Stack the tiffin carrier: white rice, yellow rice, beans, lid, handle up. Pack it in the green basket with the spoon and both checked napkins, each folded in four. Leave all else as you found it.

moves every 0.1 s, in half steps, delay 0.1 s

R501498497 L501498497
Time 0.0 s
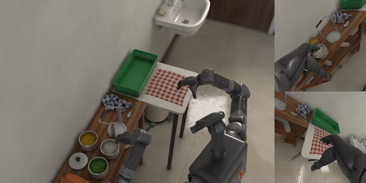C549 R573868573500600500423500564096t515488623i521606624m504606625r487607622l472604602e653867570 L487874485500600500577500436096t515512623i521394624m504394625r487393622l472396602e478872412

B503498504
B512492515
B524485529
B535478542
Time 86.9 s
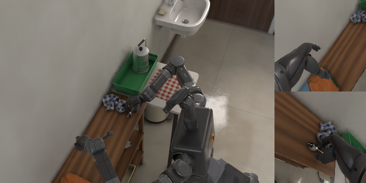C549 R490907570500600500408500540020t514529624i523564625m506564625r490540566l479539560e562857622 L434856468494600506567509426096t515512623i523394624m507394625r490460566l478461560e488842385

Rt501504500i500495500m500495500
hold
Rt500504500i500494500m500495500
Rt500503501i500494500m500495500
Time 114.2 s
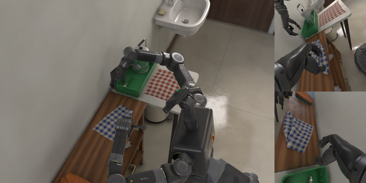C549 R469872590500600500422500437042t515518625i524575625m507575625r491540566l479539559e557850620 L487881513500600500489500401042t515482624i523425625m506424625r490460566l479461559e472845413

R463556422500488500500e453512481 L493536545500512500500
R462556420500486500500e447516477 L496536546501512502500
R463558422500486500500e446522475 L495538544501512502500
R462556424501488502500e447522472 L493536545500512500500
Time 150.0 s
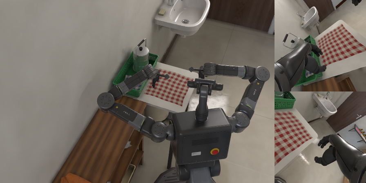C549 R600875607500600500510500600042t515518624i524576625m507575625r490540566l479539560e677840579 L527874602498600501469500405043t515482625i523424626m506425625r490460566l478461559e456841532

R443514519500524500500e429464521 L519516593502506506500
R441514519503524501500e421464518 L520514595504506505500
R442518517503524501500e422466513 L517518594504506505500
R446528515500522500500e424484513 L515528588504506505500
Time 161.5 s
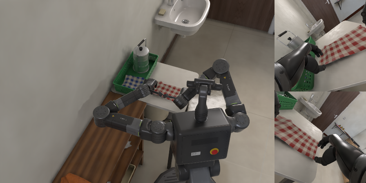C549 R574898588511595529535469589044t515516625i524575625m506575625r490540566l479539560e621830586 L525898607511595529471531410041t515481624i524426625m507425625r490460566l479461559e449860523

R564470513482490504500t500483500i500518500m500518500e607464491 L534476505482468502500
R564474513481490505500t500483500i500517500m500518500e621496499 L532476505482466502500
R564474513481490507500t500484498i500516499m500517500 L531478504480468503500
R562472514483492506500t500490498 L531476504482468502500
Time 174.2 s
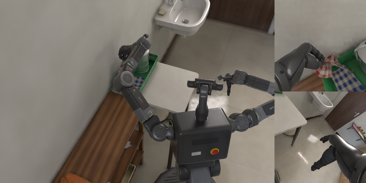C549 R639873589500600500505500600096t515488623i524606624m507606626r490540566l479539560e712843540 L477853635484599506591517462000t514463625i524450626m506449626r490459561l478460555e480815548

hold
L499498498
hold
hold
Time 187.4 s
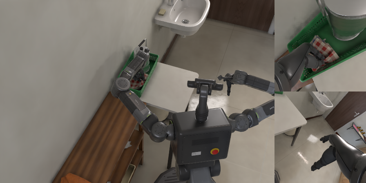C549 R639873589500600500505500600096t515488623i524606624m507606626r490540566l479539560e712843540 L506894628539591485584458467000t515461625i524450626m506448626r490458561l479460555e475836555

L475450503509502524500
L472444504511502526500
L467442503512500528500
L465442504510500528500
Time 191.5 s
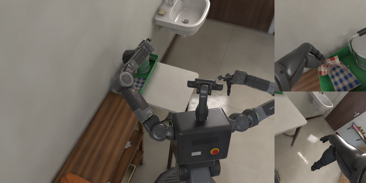C549 R639873589500600500505500600096t515488623i524606624m507606626r490540566l479539560e712843540 L486861632489599505592512463000t515461625i524450626m506448626r490458561l479460555e479818548

L566502470493500488500
L564504470495500485500
L561512474495500485500
L548528479495500485500
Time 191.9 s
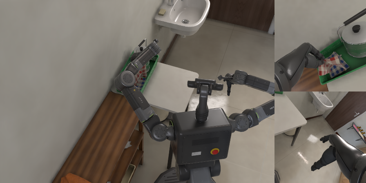C549 R639873589500600500505500600096t515488623i524606624m507606626r490540566l479539560e712843540 L500862626498600501593503463000t515461625i524450626m506448626r490458561l479460555e481816549

L532542484495500485500
L514552491495500485500e491516505
L501552497496500489500e492518507
L484548504499500496500
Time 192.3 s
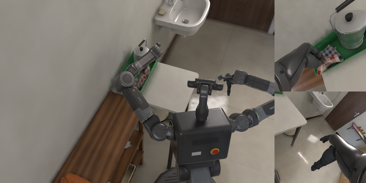C549 R639873590500600500505500600096t515488623i524606624m507606626r490540566l479539560e712843540 L506872624507600498593492463000t515461625i524450626m506448626r490458561l479460555e480819550

L473546508501500502500
L465542510502500506500
L464538511503500508500
L464532513503500509500
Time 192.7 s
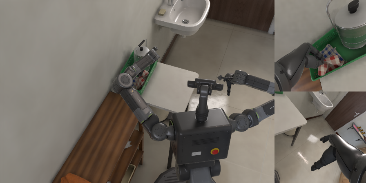C549 R639873589500600500505500600096t515488623i524606624m507606626r490540566l479539560e712842540 L501881626506600498593494463000t515461625i524450626m506448626r490458561l479460555e478823551

L462528514507500512500
L462526514507500514500
L461524514508500516500
L461524514507500519500
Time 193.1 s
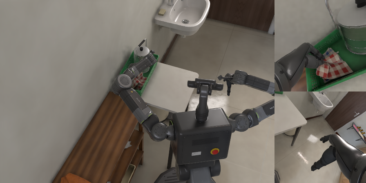C549 R639873589500600500505500600096t515488623i524606624m507606626r490540566l479539560e712842540 L493888629497600501593503463000t515461625i524450626m506448626r490458561l479460555e476827552

L461524514507500519500e505508509
L465524510509500518500
L469522509509500520500e502518512
L475526507510500522500e502528516
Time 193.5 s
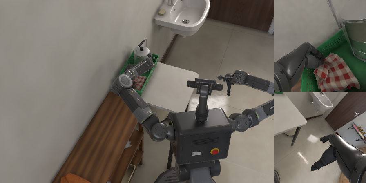C549 R639873589500600500505500600096t515488623i524606624m507606626r490540566l479539560e712843540 L485893632484598507591518463000t515461625i524450626m506448626r490458561l479460555e477829553

L481528507511500524500e504530516
L487526505508500523500e505526515
L489518504507500519500e504522511
L494512500504500511500t500496499i499500500m500500499r500501501l500501501
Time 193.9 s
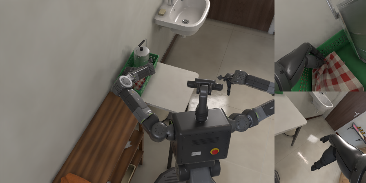C549 R639873590500600500505500600096t515488623i524606624m507606626r490540566l479539560e712843540 L481898634468594513587534465000t515461625i524450626m506448626r490458561l479460555e477834556

Lt500503499i500490501m501493499r500500502l500501503
Lt500508499i500488500m500489499r499500503l500501504
Lt500510500i500489500m500489500r500500502l501501503
Lt500507500i500491499m500494500r500500502l500500502
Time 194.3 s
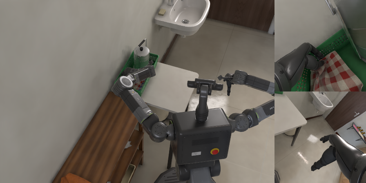C549 R639873589500600500505500600096t515488623i524606624m507606626r490540566l479539560e712843540 L480899635465593514586537465009t515465624i524442627m506440625r490459564l478461558e478836557

Li500496499
Lr500501501
Li500501499r500501501
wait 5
L499486498
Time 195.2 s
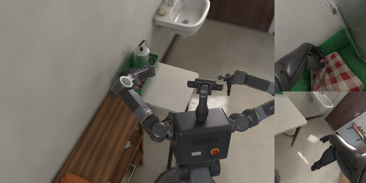C549 R639873589500600500505500600096t515488623i524606624m507606626r490540566l479539560e712843540 L480899635465593514586537465018t515470624i524437625m506437625r490460566l478461560e478836557

L499472496
L499460496
L502456495499500498500
L509452488497500491500
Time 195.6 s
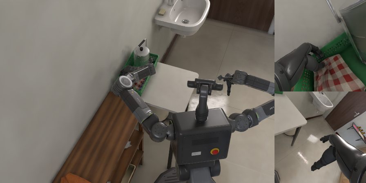C549 R639873589500600500505500600096t515488623i524606624m507606626r490540566l479539560e712843540 L480894634465593514586537465018t515470624i524437625m506437625r490460566l478461560e477834556

L513450478494500483500
L517448470491502476500
L522446467489502470500e483474472
L523444464487502469500e485472469
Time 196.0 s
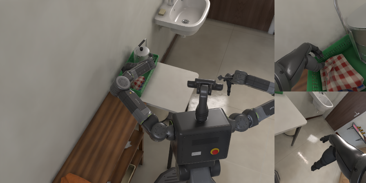C549 R639873589500600500505500600096t515488623i524606624m507606626r490540566l479539560e712843540 L484884630478597509590524463018t515470624i524437625m506437625r490460566l478461560e474830551

L524448466487502471500
L520458472489500476500
L516468479493500481500
L506482487
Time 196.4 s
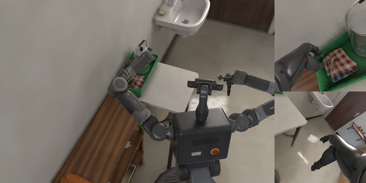C549 R639873589500600500505500600096t515488623i524606624m507606626r490540566l479539560e712843540 L489875623497600502592503462018t515470624i524437625m506437625r490460566l478461560e471825546

L500492494499500496500
hold
hold
L503508509501500504500t500497500i500502500m500502500
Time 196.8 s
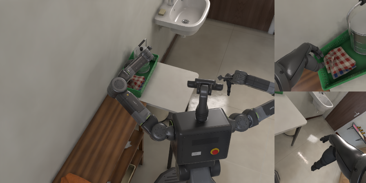C549 R639873589500600500505500600096t515488623i524606624m507606626r490540566l479539560e712843540 L490873622500600500592500462018t515470624i524437625m506437625r490460566l478461560e471825545

L508518523503500508500t500495500i500504500m500504500
L512530532503500509500t500495500i500504500m500504500
L513534536504500511500t500495500i500504500m500504500
L512536538504500511500t500496500i500504500m500504500
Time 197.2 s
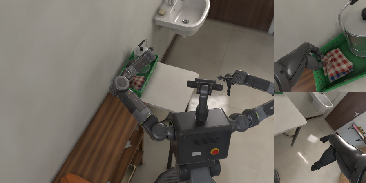C549 R639873589500600500505500600096t515488623i524606624m507606626r490540566l479539560e712842540 L491878628495600502592505462009t515465624i524441625m506440625r490460566l478461560e474826549

L512536538506500511500t500496500i500504500m500504500
L507538531506500511500t500496500i500505500m500505500e529516532
L501538521505500509500t500495500i500505500m500505500e521512522
L494536506i500505500m500505500
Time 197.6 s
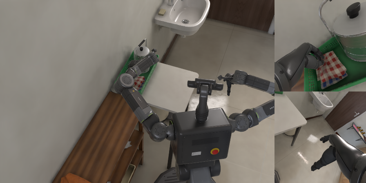C549 R639873590500600500505500600096t515488623i524606624m507606626r490540566l479539560e712842540 L493886635487599505592514462000t515460624i524446625m506446625r490460566l478461560e480830556

L487532492501500504500t500496498i499502499m500502499l501500499
L481528483t500495498i499502499m500502499r500500498l501500498
L482526479i499502499r500500497l501500497
L482522479r500500497
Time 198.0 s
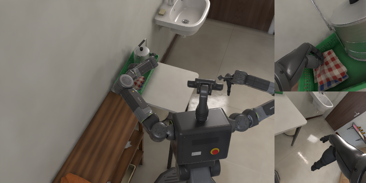C549 R639873589500600500505500600096t515488623i524606624m507606626r490540566l479539560e712842540 L490893634485599506591516462000t515458624i523448625m506448625r490460565l479461558e479832557

L482518481r500500497l500500498
L481516482r500499498l500499498
L481514482
L481514482
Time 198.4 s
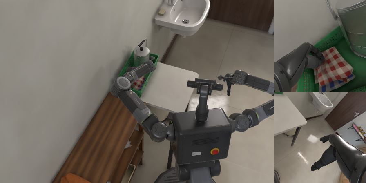C549 R639873589500600500505500600096t515488623i524606624m507606626r490540566l479539560e712842540 L487897631485599506591516462000t515458624i523448625m507448625r490459561l479460556e475834554

L483514483
L483514483
L482514481
L481512482
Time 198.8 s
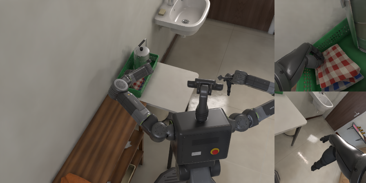C549 R639873589500600500505500600096t515488623i524606624m507606626r490540566l479539560e712842540 L483900627485599506591516462000t515458624i523448625m507448625r490459561l479460555e471836551

L482508481e486498484
L483504483
L486498484
L491488488
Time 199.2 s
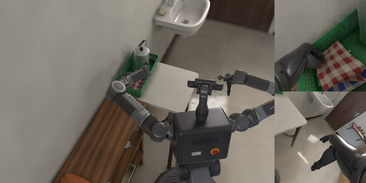C549 R639873589500600500505500600096t515488623i524606624m507606626r490540566l479539560e712842540 L480902624485599506591516462000t515458624i523448625m507448625r490459561l479460555e468836548

L497474492
L503460497
L505452496499500498500
L509446497498500494500t501500500i500499500m500498500r500500501l500500501
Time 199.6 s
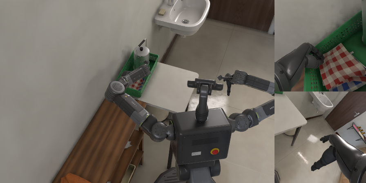C549 R639873589500600500505500600096t515488623i524606624m507606626r490540566l479539560e712842540 L479897623485599506591516462000t515458624i523448625m507448625r490459561l479460555e467834546

L516442496497500492500t500507500i501492500m500492500r500500502l500500502e506474494
L524440496497500491500t500512500i501488500m500488500e512470498
L526438495496500489500t500512500i500489500r500500502l500500502
L528438494495500487500r500500502
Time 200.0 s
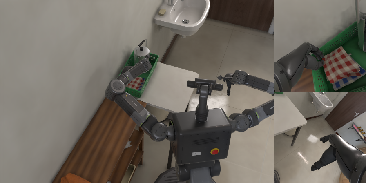C549 R639873589500600500505500600096t515488623i524606624m507606626r490540566l479539560e712842540 L483885622491600504592510462011t515465624i524440625m507439625r490459563l479460557e468830545

L526442497495500487500
L522452496497500491500r500500502l500501501
L514466497497500492500
L508480497
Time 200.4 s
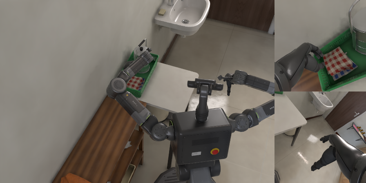C549 R639873589500600500505500600096t515488623i524606624m507606626r490540566l479539560e712842540 L489875622499600501592501462020t515471624i524436625m507436625r490459565l478460559e470826544

Ll501500501
hold
hold
L510496492500502500500t500506500i500494500m500493500
L524492485500506500500t500512500i500488500m500488500
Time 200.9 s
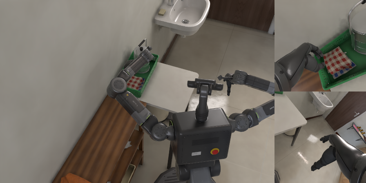C549 R639873589500600500505500600096t515488623i524606624m507606626r490540566l479539560e712842540 L489873622500600500592500462020t515471624i524435625m507436625r490459566l479461560e470825544

L544484474500510500500t500516500i500484500m500484500e507482495
L558480466500514500500t500518500i500483500m500483500
L567478461500516500500t500518500i500483500m500482500
L569478460500516500500t500518500i500483500m500482500
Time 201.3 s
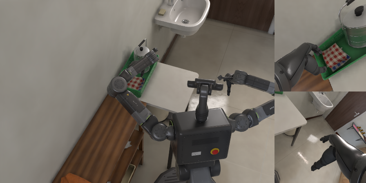C549 R639873589500600500505500600096t515488623i524606624m507606626r490540566l479539560e712842540 L499870616500600500589500454058t515490624i524416625m507416625r490459566l479461560e471822543

L569478460500514500500t500518499i500483499m500482500
L569478460498514501500t500514499i500487499m500486500
L569480460497516499500i500492499e523476504
L565480463499516498500e522476503
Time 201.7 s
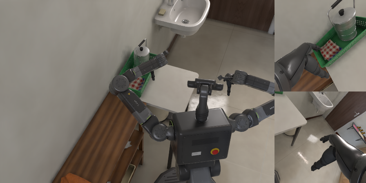C549 R639873589500600500505500600096t515488623i524606624m507606626r490540566l479539560e712842540 L514866608499600500584501445096t515511623i524395625m507395626r490459566l479461560e473819543

L551482471499512498500e517480500
L533488480500508500500
L515492488
hold
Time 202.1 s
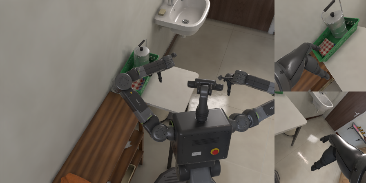C549 R639873589500600500505500600096t515488623i524606624m507606626r490540566l479539560e712843540 L523863603499600500579501439096t515512623i524395625m507393625r490459566l479461560e477814544

hold
hold
hold
hold
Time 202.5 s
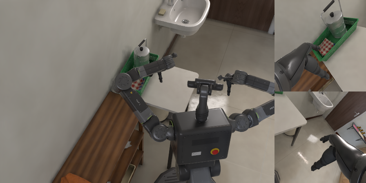C549 R639873589500600500505500600096t515488623i524606624m507606626r490540566l479539560e712843540 L524863603500600500579500439096t515512623i524395625m507393625r490459566l479461560e477814544

hold
hold
hold
hold
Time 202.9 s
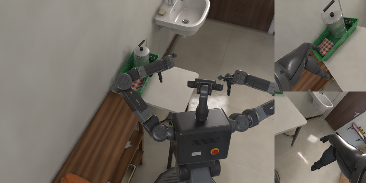C549 R639873589500600500505500600096t515488623i524606624m507606626r490540566l479539560e712843540 L524863603500600500579500439096t515512623i524395625m507393625r490459566l479461560e477814544

done
